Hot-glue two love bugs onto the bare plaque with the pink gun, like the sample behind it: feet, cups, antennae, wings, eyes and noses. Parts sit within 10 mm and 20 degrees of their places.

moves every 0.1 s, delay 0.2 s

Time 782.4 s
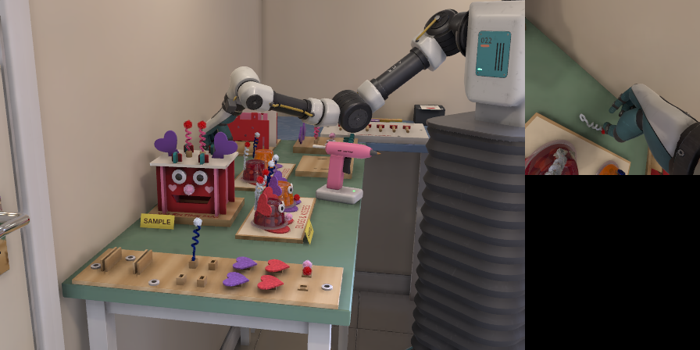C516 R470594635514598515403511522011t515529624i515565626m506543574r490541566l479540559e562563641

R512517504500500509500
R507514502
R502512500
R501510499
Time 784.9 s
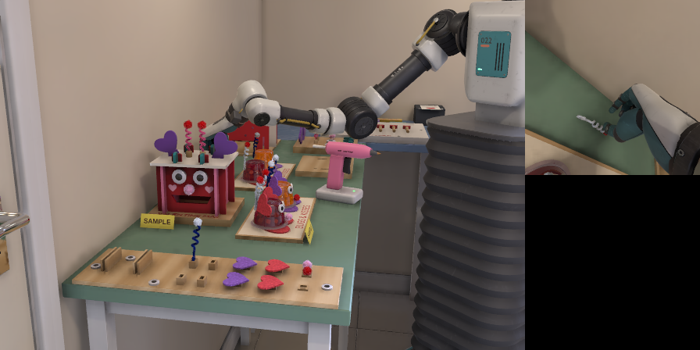C516 R465597638498599516402494521011t515529624i515565626m506543574r490540566l478539560e567568646

hold
hold
R505503501
R511512503
R513518503
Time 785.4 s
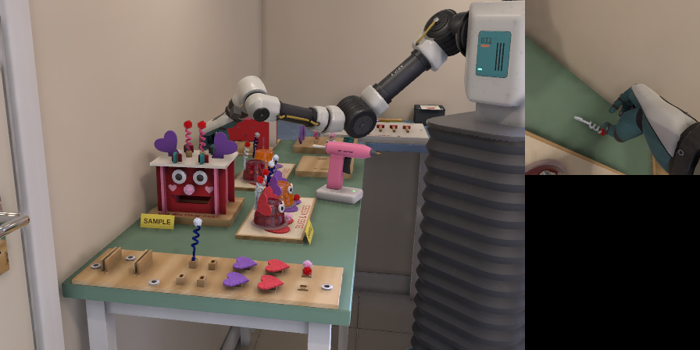C516 R465596638498599516402494521011t515529624i515565626m506543574r490540566l478539560e566568646

R510518503500501499500
R505515501
R503512500
R501509499
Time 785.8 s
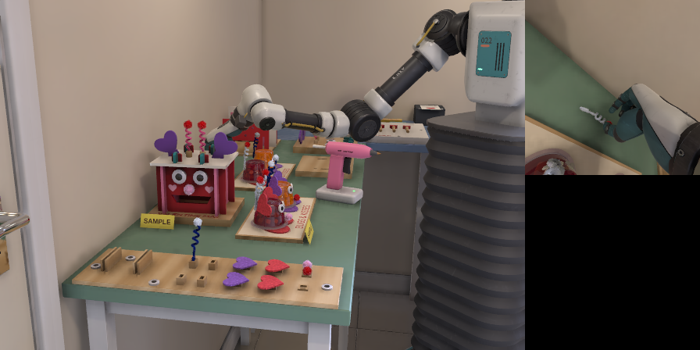C516 R469603639498599516402495521011t515529624i515565626m506543574r490540566l478539560e570571648

R498503500
R496498500
R495495501
R494494501
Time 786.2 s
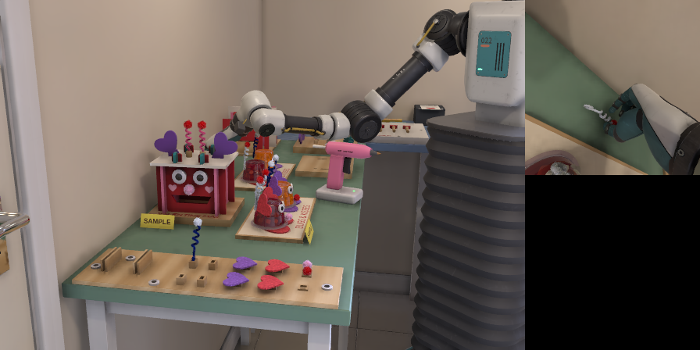C516 R468606639499599516402495522011t515529624i515565626m506543574r490540566l478539560e570571647

R495493501
R496494500
R496493500
R496494500
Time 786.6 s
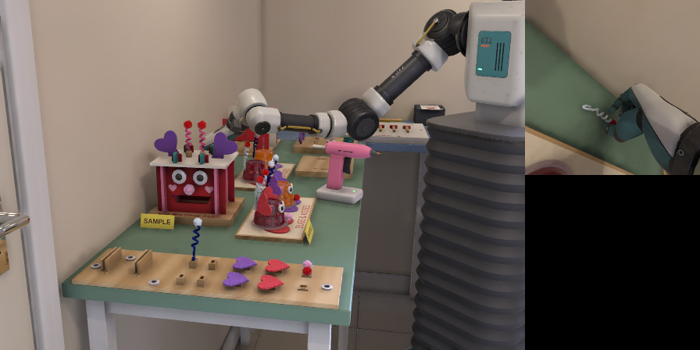C516 R466605640499599516402496521011t515529624i515565626m506543574r490540566l478539560e568569646

R496494501
R495493501
R495490501
R497485500
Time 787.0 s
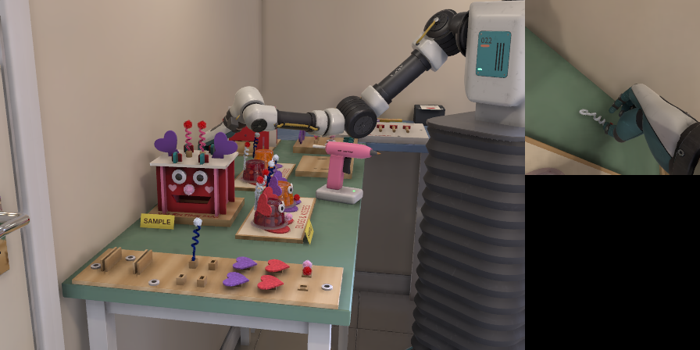C516 R464603640499599516402495522011t515529624i515565626m506543574r490540566l478539560e567568645

R500477500
R502476500
hold
hold
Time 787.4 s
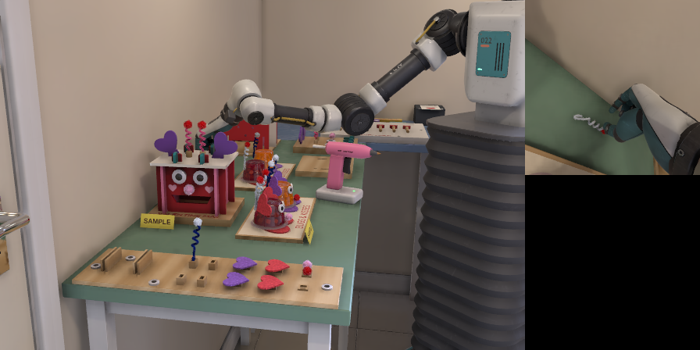C516 R462598640499599516402495522011t515529624i515565626m506543574r490540566l478539560e565566645

hold
R502499498
R503503489500499496500
R505507480500499491500
R505511475500500488500
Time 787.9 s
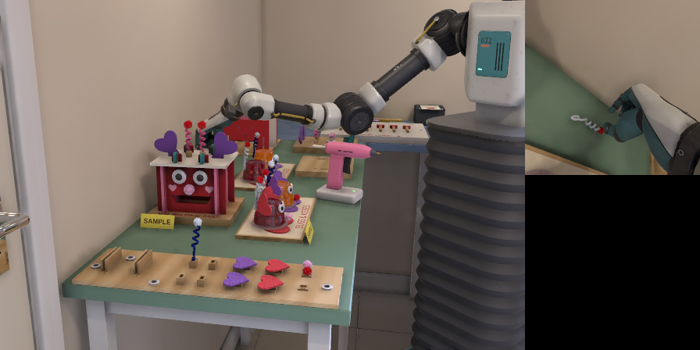C516 R463596639500599516402497521011t515529624i515565626m506543574r490540566l478539560e564565644

R505512476500500488500
R504513484500500492500
R503512492
R502511498
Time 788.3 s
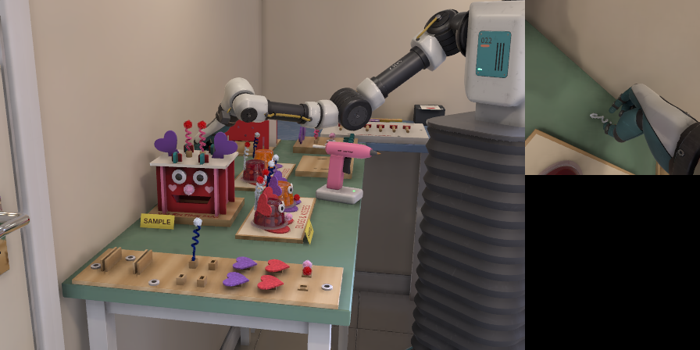C516 R465601631514598516403510521011t515529624i515565626m506543574r490540566l478539560e561561636

R502508500500500500500
R504504500
R506500500
R508498500
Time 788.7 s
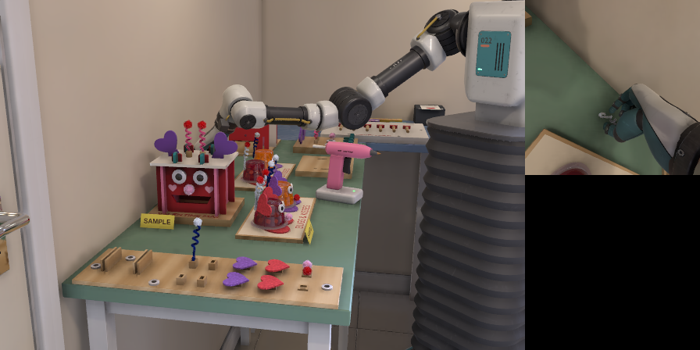C516 R465606630515598516403512521011t515529624i515565626m506543574r490540566l478539560e560560633

R509498500
R510498500
R510498500
hold
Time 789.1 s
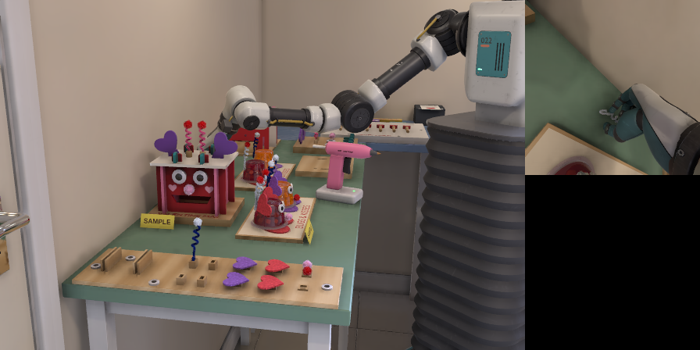C516 R467606630515598516403512521011t515529624i515565626m506543574r490540566l478539560e562562635

hold
R498498500
R495496500
R494490499
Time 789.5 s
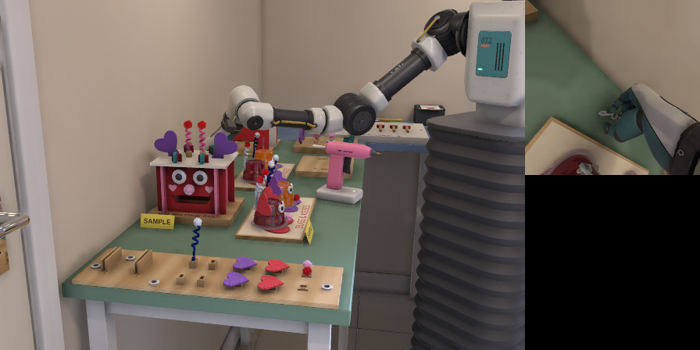C516 R469606630515598516403512521011t515529624i515565626m506543574r490540566l478539560e564564636

R496483499
R502473500
R506468500
R507475500
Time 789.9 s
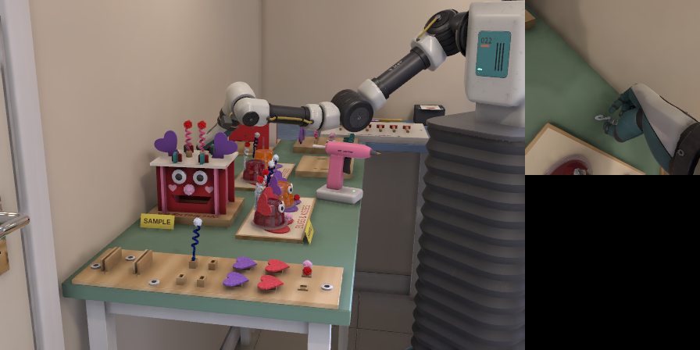C516 R467601630515598516403512521010t515529624i515565626m506543574r490540566l478539560e561561635

hold
hold
hold
hold
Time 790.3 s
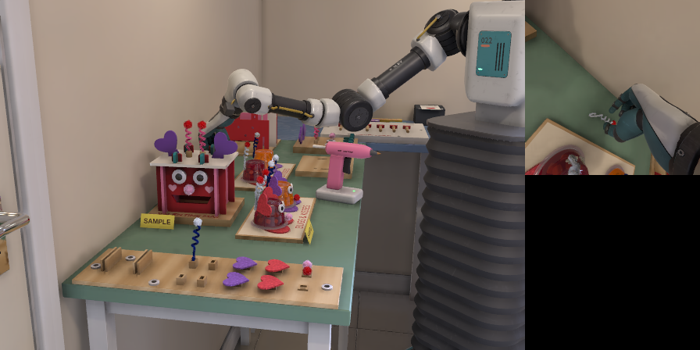C516 R468595630515598516403512521010t515529624i515565626m506543574r490540566l478539560e561561636

R504483503496496499500t500488501i499512500
R507467505492492498500t500476501i499524500
R513448505488486498500t501475500i500525500
R520440500487482497500t500484499
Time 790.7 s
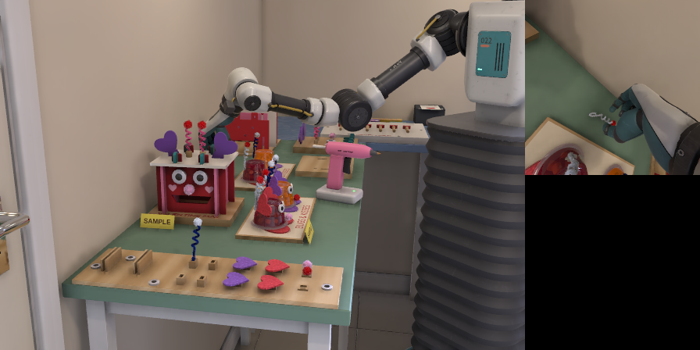C516 R469592630516598514402513518020t515522625i515571626m506543574r490540566l478539560e561561637

R528437493486481496500
R532441487484481495500
R532456483481484495500t500499500
R527471482478486496500
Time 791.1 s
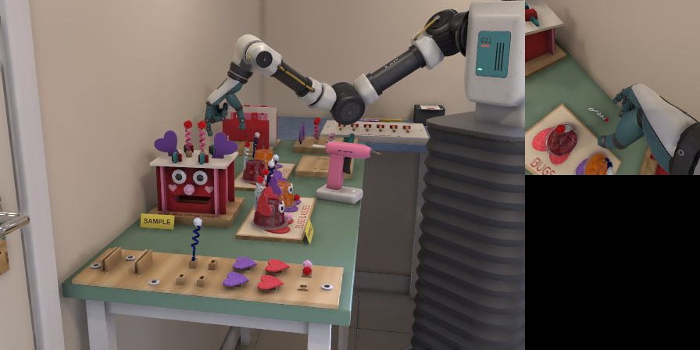C516 R476571629518598501402518494051t515502624i515592626m506543574r490540566l478539560e559559649

R523489483473486497500
R522500484469485499500
R527506484467485500500
R534505482465486500500
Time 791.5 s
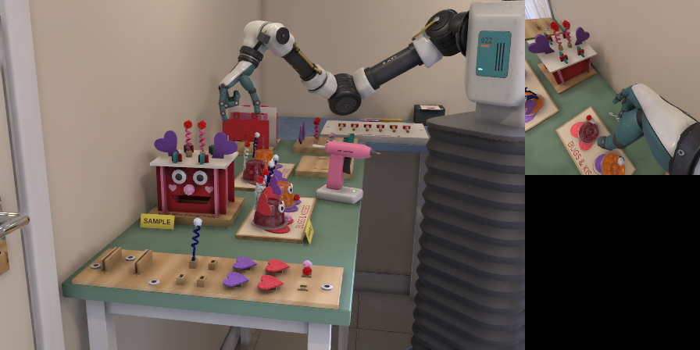C516 R486562622524594477406516469052t515501624i515592626m506543574r490540566l478539560e560555667

R539506480466489498500
R541509480467494495500
R540516481470498492500
R542529484473503488500
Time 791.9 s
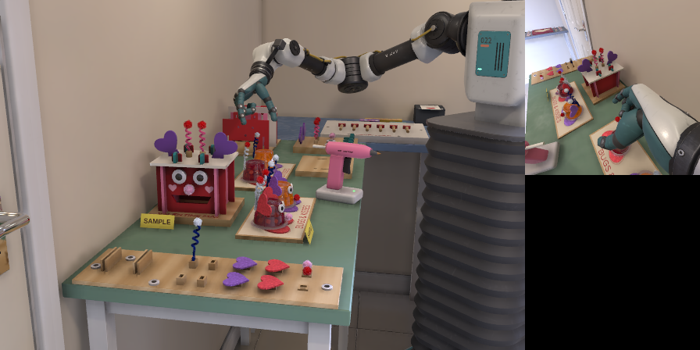C516 R499565614532577445414499449052t515501624i515592626m506543574r490540566l478539560e570543696

R544541485475505484500
R548547485478503481500
R550543481478497481500
R552533476478491484500
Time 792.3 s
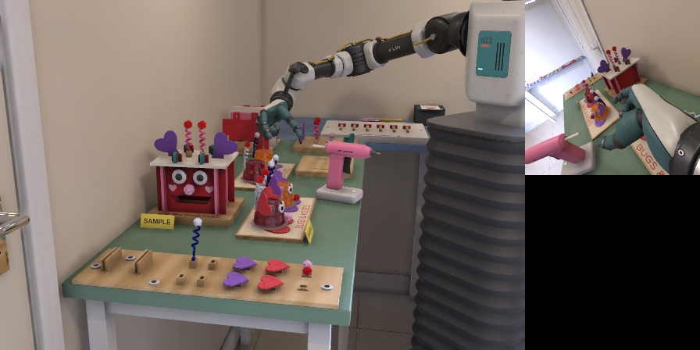C516 R518578607542543420412498453052t515501624i515592626m506543574r490540566l478539560e578536707

R549522472479488488500
R540512475483489492500
R527506481488492495500
R514502491
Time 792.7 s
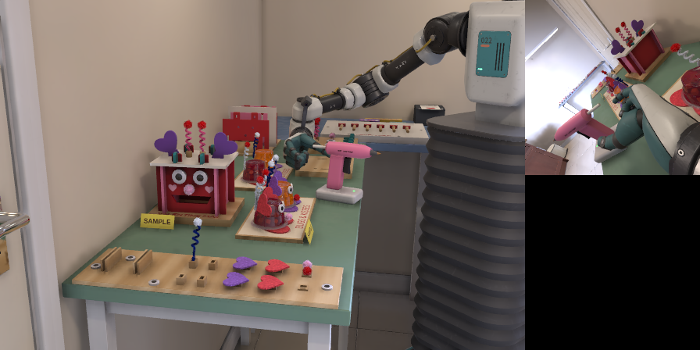C516 R537587597557512419418498442052t515501624i515592626m506543574r490540566l478539560e588560699

hold
hold
hold
hold
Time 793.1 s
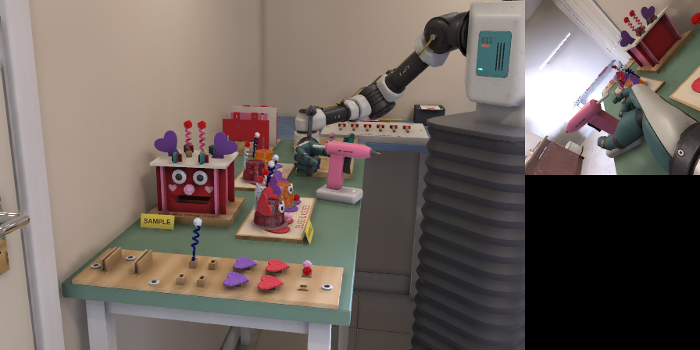C516 R540587595560507420420497440052t515501624i515592626m506543574r490540566l478539560e590563697

hold
R500499498
R499499498
hold
R500499499
hold
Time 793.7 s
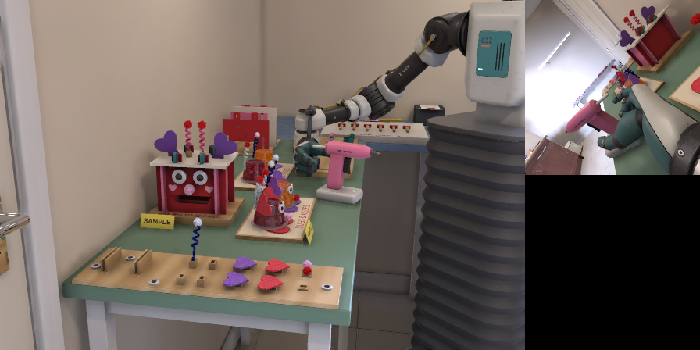C516 R540587595560507420420497440052t515501624i515592626m506543574r490540566l478539560e590564696

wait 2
Rt500498500i501503500m500500505r500500501
Rt500494500i502507500m499504522r500499515l501498506
Rt500490499i504510499m498526543r498511540l501502528
Rt500489499i505510499m499551544r497547552l497527546
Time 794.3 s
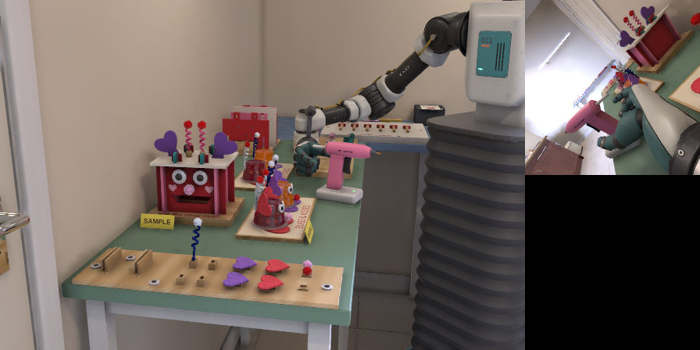C516 R540587595560507420420497440056t515499624i516596626m505543583r490539570l479538561e590564696

Ri502506499m500557525r496562537l492556538
Ri502503499m500532506r499553513l492556515
Rm500517499r501522500l498535496
Rr501510498l500516493
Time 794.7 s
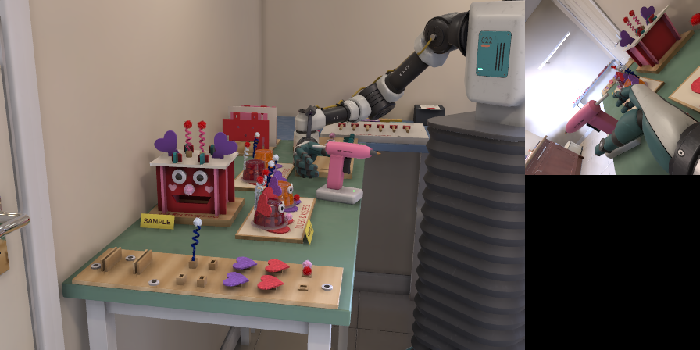C516 R540587595560507420420497440096t515488623i520605624m504597626r486590623l473579611e590564696

Rl500508496
hold
Rr500501500
Rl500501499
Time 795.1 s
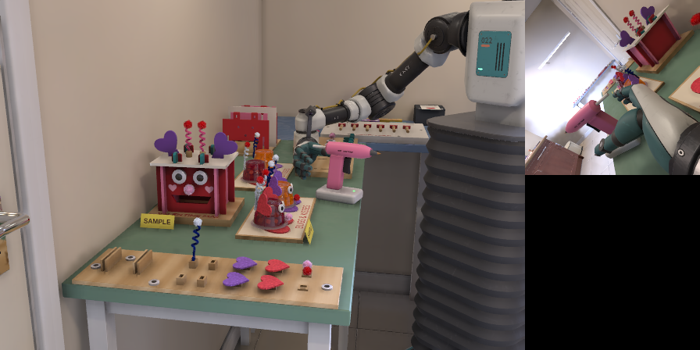C516 R540587595560507420420497440096t515488623i521606624m504607625r487607621l472603603e590564696

hold
hold
hold
hold
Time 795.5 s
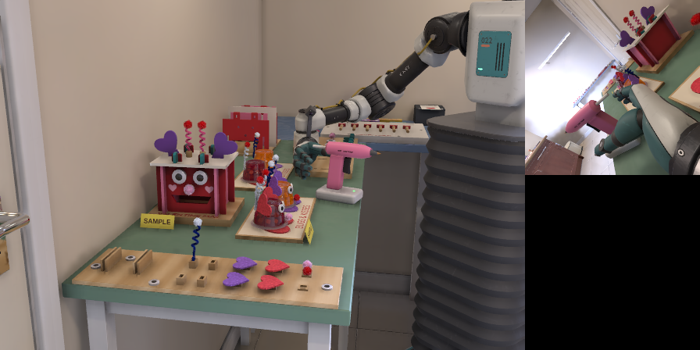C516 R540587595560507420420497440096t515488623i521606624m504607625r487607621l472601604e590564696

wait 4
R508502487500498500500t500508502i500493502m500495500r500495500l500495503
R517504476500496500500t500509501i500490501m500488500r500488500
R524505466500496500500t500508501m500488500r500488500
R525504466500497500500t500505500i500495500m500495500r500495500l500497501
R524503469t500505500i500496500m500496500r500496500l500498501
